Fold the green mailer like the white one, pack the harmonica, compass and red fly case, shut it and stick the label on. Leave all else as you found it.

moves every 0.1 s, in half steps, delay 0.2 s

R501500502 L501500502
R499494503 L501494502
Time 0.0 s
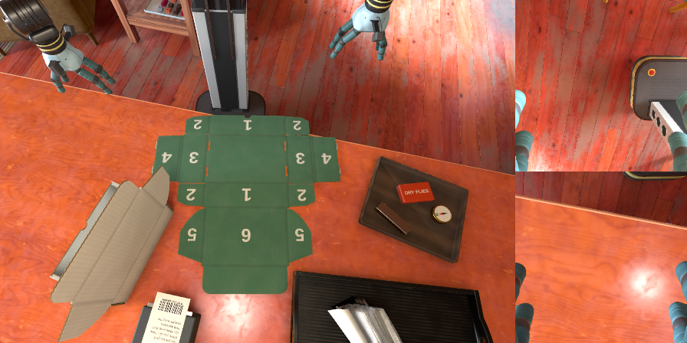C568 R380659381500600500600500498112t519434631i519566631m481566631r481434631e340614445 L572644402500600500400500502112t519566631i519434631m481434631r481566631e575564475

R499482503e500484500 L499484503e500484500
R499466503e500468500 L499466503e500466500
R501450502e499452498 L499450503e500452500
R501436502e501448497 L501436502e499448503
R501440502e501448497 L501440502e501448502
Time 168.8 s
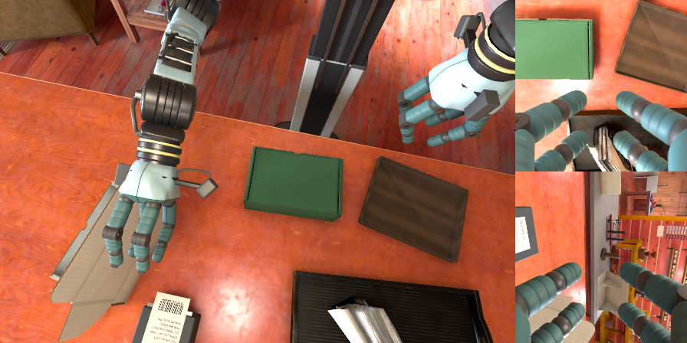C568 R460603259482538409493407463028t519478631i519522631m481522631r481479631e465599384 L564589305500600500599500486021t519519631i519481631m481481631r481518631e638549322

hold
hold
hold
R503502501 L503504501
R503510501e503510495 L501512502e497512499
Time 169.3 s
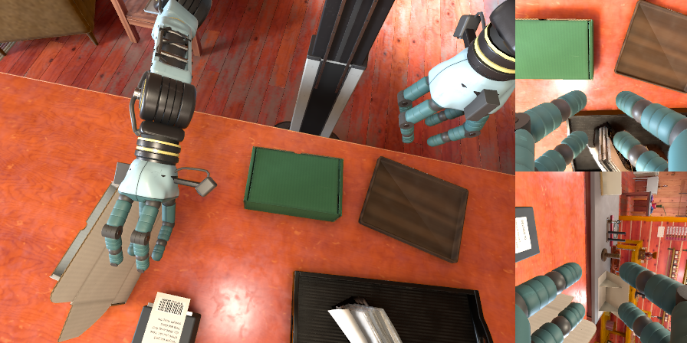C568 R460603259483538409493408463028t519478631i519522631m481522631r481479631e463598385 L564589305500600500599500486021t519519631i519481631m481481631r481518631e638549322

R503524501e501524496 L501524504e497524499
R503536503e501538496 L501536504e497538499
R501548502e501546496 L503546501e497548499
R501558502e503552497 L503558501e497556499
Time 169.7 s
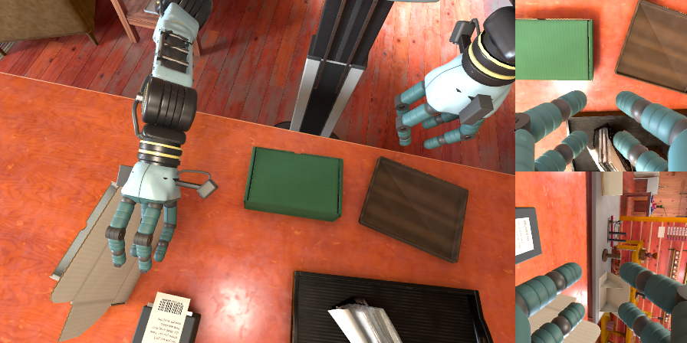C568 R460607259483538409493408462028t519478631i519522631m481522631r481479631e463601385 L564593305500600500599500486021t519519631i519481631m481481631r481518631e638552322

R501562502e504556499 L503562501e499560498
R501558504e503556497 L503560503e497558499
R501552504e503554497 L501554504e497556499
R503550503e503552495 L501552504e497552499
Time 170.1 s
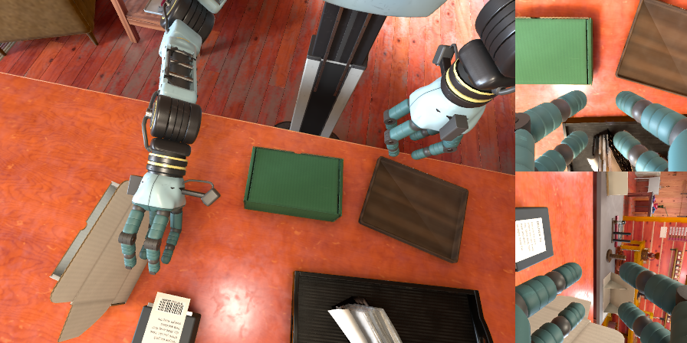C568 R460617259483538409493408462028t519478631i519522631m481522631r481479631e464611385 L564603305500600500599500486021t519519631i519481631m481481631r481518631e638562322

R503552503e503552495 L501552504e497554499
R503550503e503552495 L503550501e497552499
R501552502e503552495 L503552501e497554499
R501548502e501550496 L503550501e497552499
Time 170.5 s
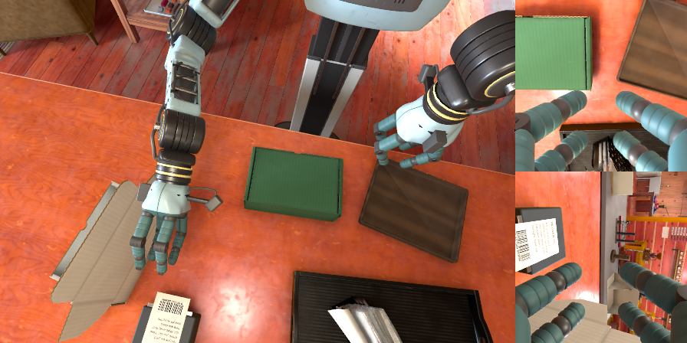C568 R460626259483538409493408462028t519478631i519522631m481522631r481479631e464620385 L564612305500600500599500486021t519519631i519481631m481481631r481518631e638571322

R501552502e501552496 L501552504e497554499
R503552503e501552496 L501552504e497554499
R503550503e503552495 L501550504e497554499
R501548504e503550495 L503550501e497552499
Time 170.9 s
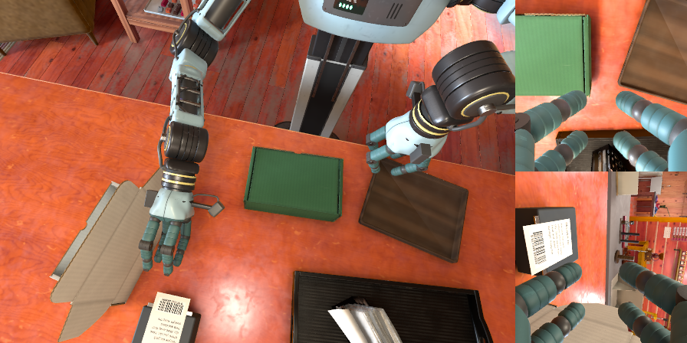C568 R460635259483538409493408462028t519478631i519522631m481522631r481479631e464629385 L564621305500600500599500486021t519519631i519481631m481481631r481518631e638580322

R501548502e503550495 L503550501e497550499
R501548502e503550495 L503550501e497552499
R503550501e503550495 L501550502e497552499
R503548501e501550496 L501548502e497552499
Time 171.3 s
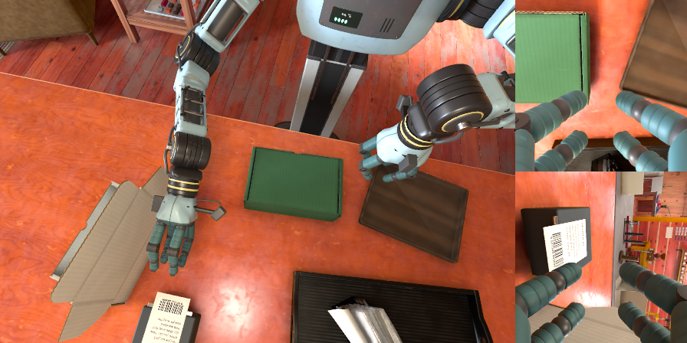C568 R460644259483538409493408462028t519478631i519522631m481522631r481479631e464637385 L564630305500600500599500486021t519519631i519481631m481481631r481518631e638589322

R503550503e501552496 L501550502e497552499
R501550504e501552496 L503550503e497554499
R501544502e501550496 L503546503e497552499
R501536502e500546494 L503538501e496546499
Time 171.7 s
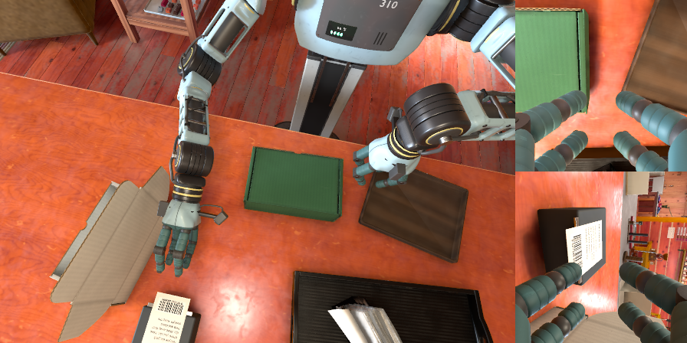C568 R460653259483538409493408462028t519478631i519522631m481522631r481479631e464646385 L564639305500600500599500486021t519519631i519481631m481481631r481518631e638598322

R501522502e500532494 L501524502e496532499
L501512502
hold
R503500503
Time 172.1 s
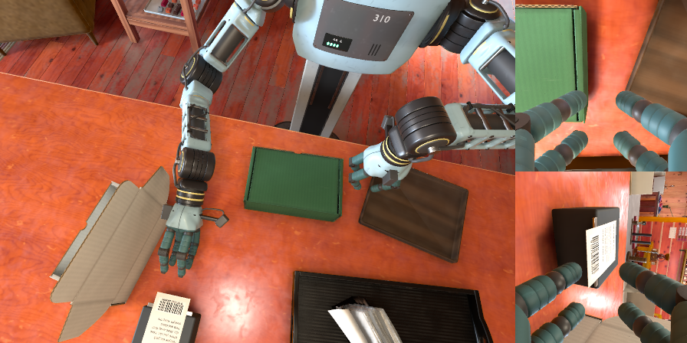C568 R460658259483538409493408462028t519478631i519522631m481522631r481479631e463652384 L564644305500600500599500486021t519519631i519481631m481481631r481518631e638604322

hold
hold
hold
R497526484492500502500
R494552466486502502500
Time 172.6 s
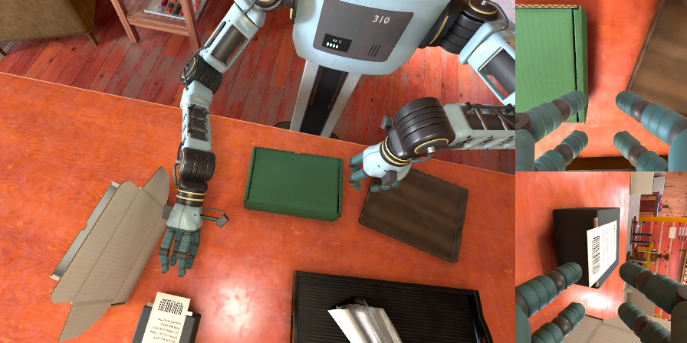C568 R460658259483538409493408463028t519478631i519522631m481522631r481479631e463653384 L564644305500600500599500486021t519519631i519481631m481481631r481518631e638604322

R490564447480502504500
R489556438480500504500
R491536444
R495516456492500502500
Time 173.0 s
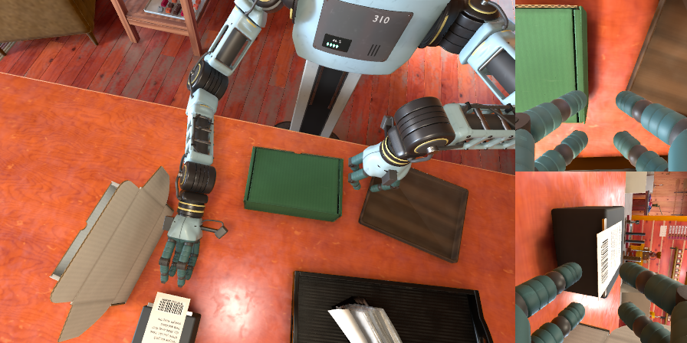C568 R458667251482529406494404471028t519478631i519522631m481522631r481478631e470655380 L564644305500600500599500486021t519519631i519481631m481481631r481518631e638604322

R496504468
R496498474
R497498482
hold
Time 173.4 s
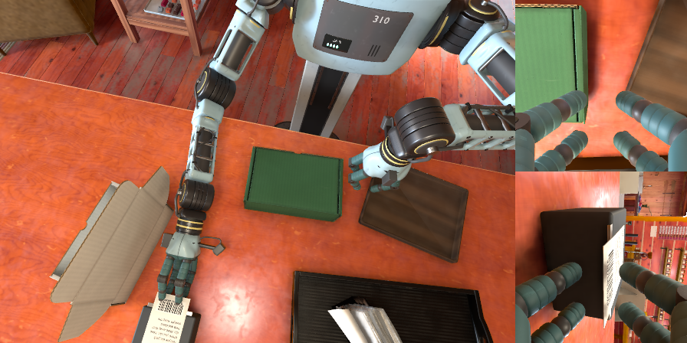C568 R457669244481526405495403474028t519478631i519522631m481522631r481478631e474652373 L564644305500600500599500486021t519519631i519481631m481481631r481518631e638604322

hold
hold
hold
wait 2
R503496503
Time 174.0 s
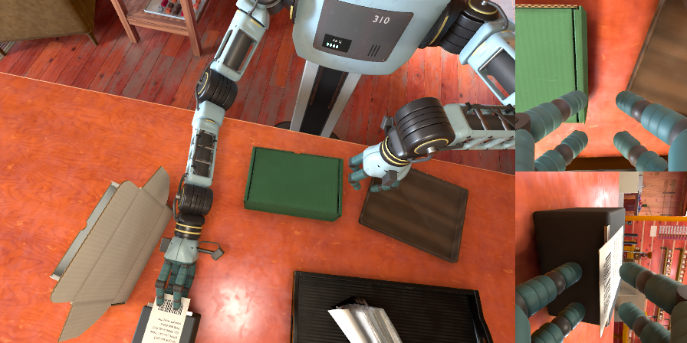C568 R457669243481526405495403474028t519478631i519522631m481522631r481478631e475651372 L564644305500600500599500486021t519519631i519481631m481481631r481518631e638604322

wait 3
Rt500505500i500495500m500496500r500505500
hold
Rt500505500i500495500m500496500r500505500
Rt500505500i500495500m500496500r500505500
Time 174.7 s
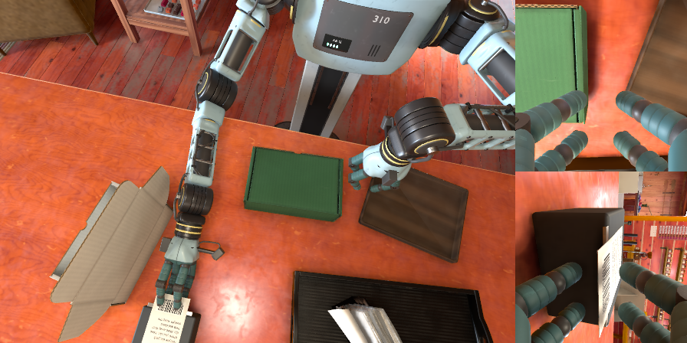C568 R457668243481526405495403474026t519479631i519521631m481521631r481479631e475651372 L564644305500600500599500486021t519519631i519481631m481481631r481518631e638604322

R503498503t500505500i500495500m500496500r500505500
Rt500505500i500495500m500496500r500505500
Rt500505500i500495500m500496500r500505500
Rt500505500i500495500m500496500r500505500
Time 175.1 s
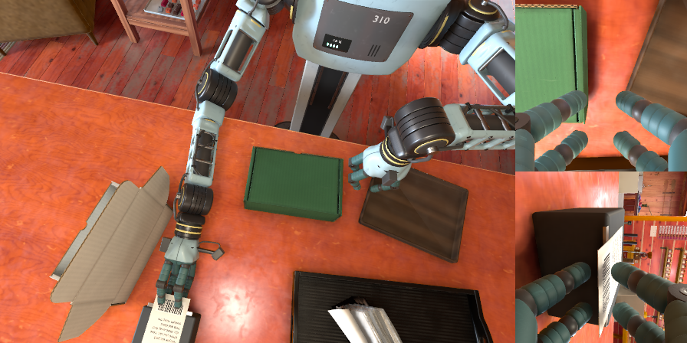C568 R457668243481526405495403474013t519485631i519515631m481516631r481485631e475651372 L564644305500600500599500486021t519519631i519481631m481481631r481518631e638604322

Rt500505500i500495500m500496500r500505500
Rt500505500i500495500m500496500r500505500
Rt500504500i500495500m500496500r500505500
R501492504i500500499m500496501
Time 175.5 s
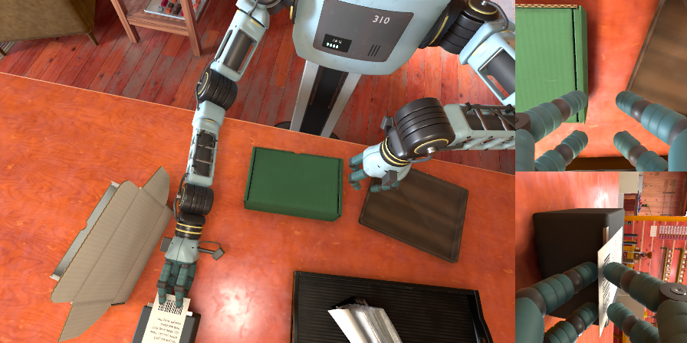C568 R457668243481526405495403474000t519492631i519509631m481511631r481492631e475651372 L564644305500600500599500486021t519519631i519481631m481481631r481518631e638604322

R501482502t500500499i500500499m500498500
R501466502t500507497i500489495m500492497r500509496
R501450502t500512494i500479490m500484491r500517490
R501432504t500516491i500474485m500478486r500523485
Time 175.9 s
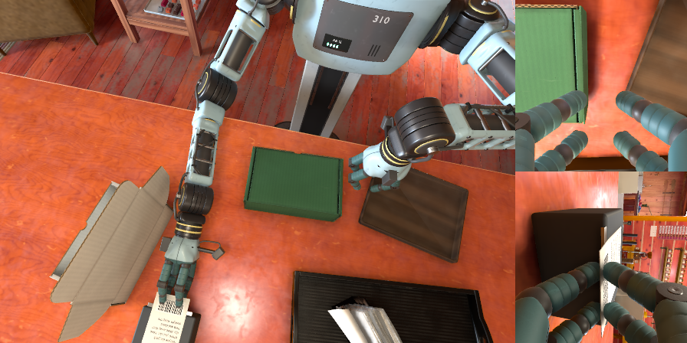C568 R457668243481526405495404474000t519494631i519509632m481509632r481494632e474651372 L564644305500600500599500486021t519519631i519481631m481481631r481518631e638604322

R502420506i500475486r500521487
R501410504t500515492i500476486m500479488
R501412502
R501436502
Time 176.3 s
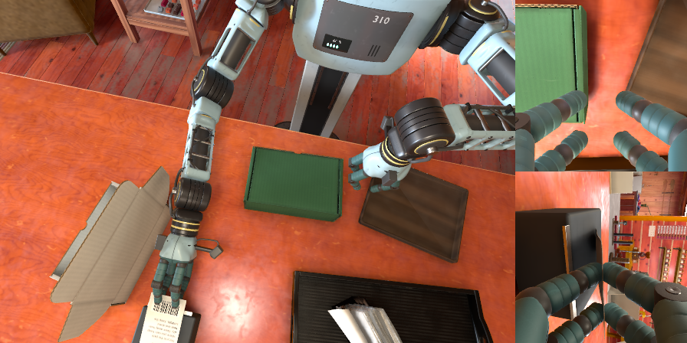C568 R457656243481526405495404474000t519496630i519506631m481507630r481497630e471648372 L564644305500600500599500486021t519519631i519481631m481481631r481518631e638604322

hold
hold
hold
hold
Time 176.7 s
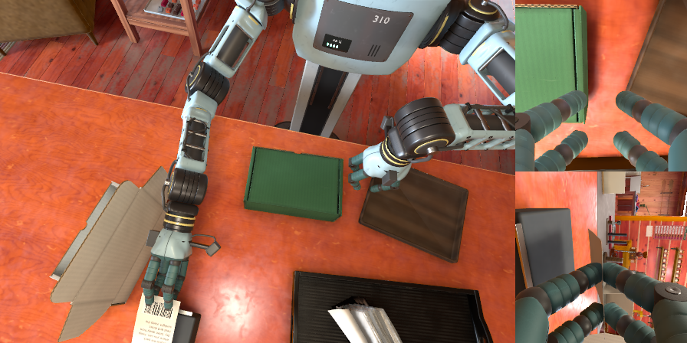C568 R457646243481526405495404474000t519496630i519506631m481507630r481497630e470645371 L564644305500600500599500486021t519519631i519481631m481481631r481518631e638604322

hold
R537496531501480502500e467500529
R573496559503460501500
R601498584503444503500
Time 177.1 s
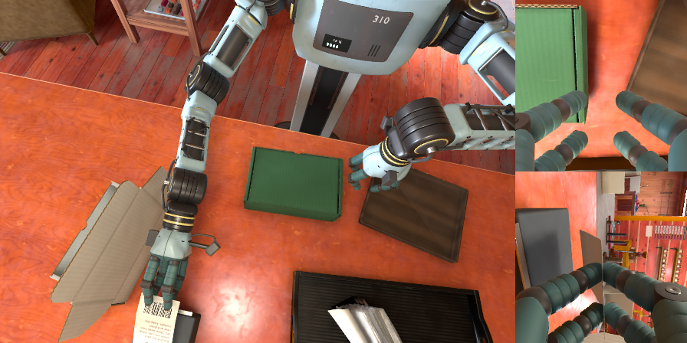C568 R457646243481526405495404474000t519496630i519506631m481507630r481497630e470645371 L564644305500600500599500486021t519519631i519481631m481481631r481518631e638604322

R612500593505438503500
R614502592505436503500
R616502590505436503500
R616502590505436503500
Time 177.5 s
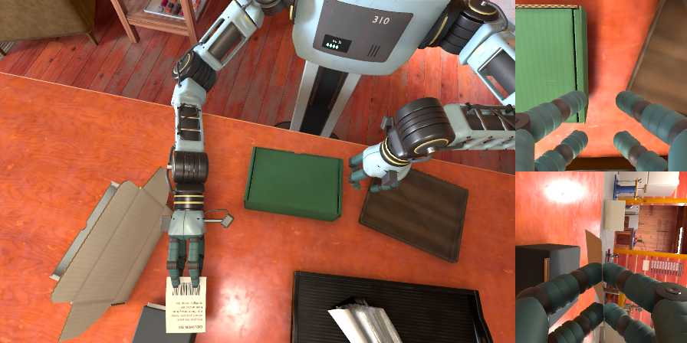C568 R473645256510528404505404473000t519496630i519506631m481507630r481497630e456644385 L564644305500600500599500486021t519519631i519481631m481481631r481518631e638604322

R616500590505436503500
R614498590505436503500
R614496590505436503500
R615496588505436503500
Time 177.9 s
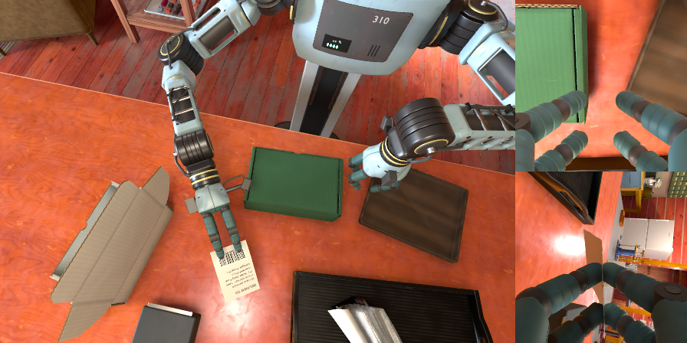C568 R493646271542531414516405474000t519496630i519506631m481507630r481497630e450640392 L564644305500600500599500486021t519519631i519481631m481481631r481518631e638604322

R615496588504436501500
R609496588504436501500
R593498593505436503500
R560496599505436503500
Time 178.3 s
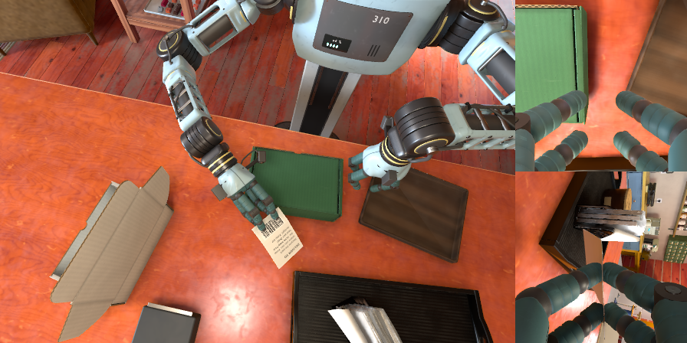C568 R512646286568534435526406479000t519496630i519506631m481507630r481497630e451641393 L564644305500600500599500486021t519519631i519481631m481481631r481518631e637604322

R524498604503436503500
R486502605503440503500
R464512599504446507500
R462528579505458511500m500478487e489486512
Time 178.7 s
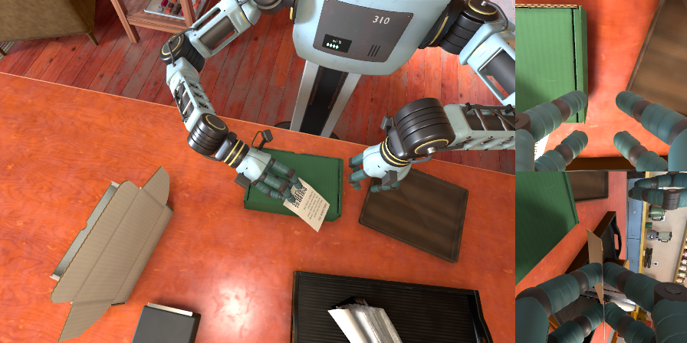C568 R522645300584536460534407486000t519496630i519506631m481507630r481497630e452643393 L564644305500600500599500486021t519519631i519481631m481481631r481518631e637604322

R471546555507470517500
R486562529507482523500
R496570514506490525500
R500552506504496520500
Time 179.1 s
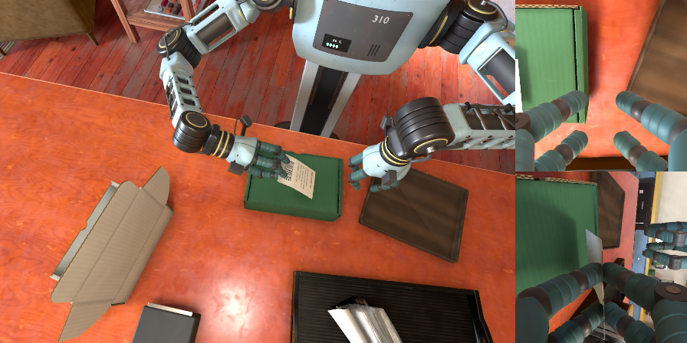C568 R516651315589543485543410493000t519496630i519506631m481507630r481497630e449641396 L564644305500600500599500486021t519519631i519481631m481481631r481518631e638604322

R501528504
R501508504500500506500
hold
hold
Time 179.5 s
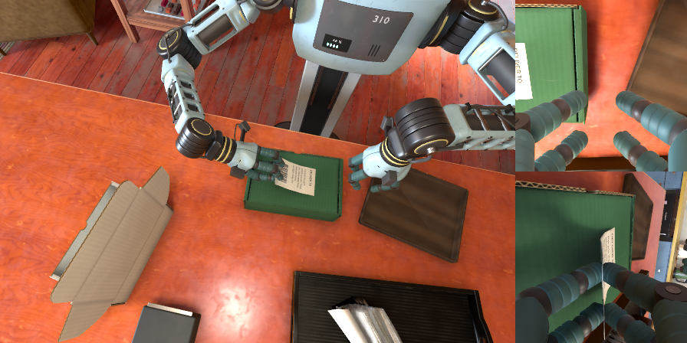C568 R515659316585552489551415492000t519496630i519506631m481507630r481497630e450641396 L564644305500600500599500486021t519519631i519481631m481481631r481518631e638604322

hold
L461510516496498493500
L420524531494498487500
L392536542492500481500
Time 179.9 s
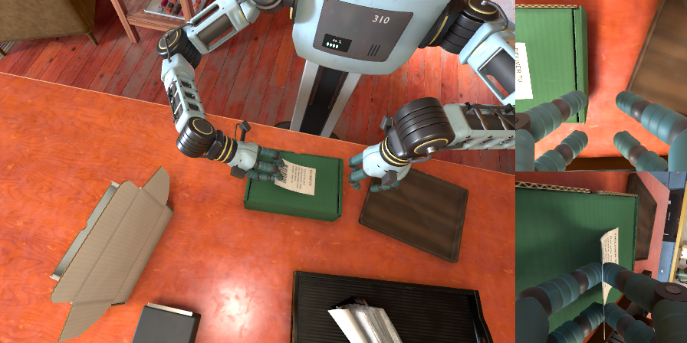C568 R515660316584553488553415493000t519496630i519506631m481507630r481497630e450641396 L564644305500600500599500486021t519519631i519481631m481481631r481518631e638604322

L389548541493500483500
L413572531494500487500e401516504
L445592519
R506498500 L475584508
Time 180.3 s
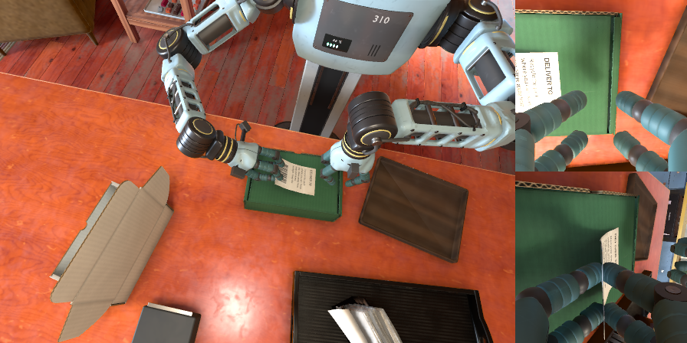C568 R515660316584553488553415493000t519496630i519506631m481507630r481497630e450641396 L549649310509600497599491487021t519519631i519481631m481481631r481518631e620604321

R508500500 L492562502
R508500500 L501542502
L501532502
L503522501
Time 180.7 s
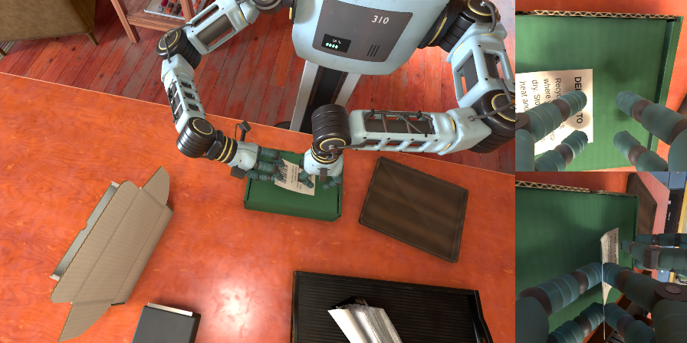C568 R516660316584553488553415493000t519496630i519506631m481507630r481497630e450641396 L542664312512599495598487487021t519519631i519481631m481481631r481518631e612609321

R503500501
Li500497502
Li500495502m500496502
Lm500495503
